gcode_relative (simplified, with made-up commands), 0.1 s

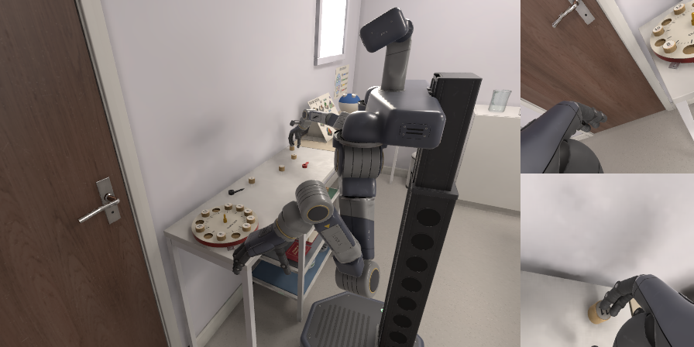R 553 -705 844, -1 0 -100, 82 -57 -1, 46, tips 15 16 124, 24 77 125, 6 77 125, -10 40 66, -21 39 59. L 251 425 931, 0 0 -100, -98 -20 0, 96, tips 15 12 123, 21 -106 124, 4 -106 125, -13 -107 122, -28 -104 102. Base. Camera 16 900 1430, 40 -81 -42, -90 -43 -4

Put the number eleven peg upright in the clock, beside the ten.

T1 G91 G1 X-0.4 Y-0.2 Z-1.7 A0.0 B0.0 C0.0 S46.3
